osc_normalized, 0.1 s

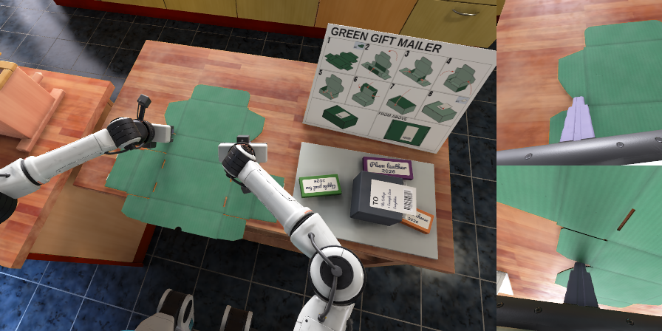R 692 -61 857, 57 12 -81, -20 98 0, 0. L 688 206 857, 52 4 -85, 8 -100 0, 0. Base. Camera 324 -195 1614, 36 14 -92, 23 -97 -5

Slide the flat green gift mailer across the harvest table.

[0.000, 0.000, 0.000, 0.000, 0.000, 0.000, 1.00, 0.000, 0.000, 0.000, 0.000, 0.000, 0.000, 1.00, -0.132, 0.000, 0.001]
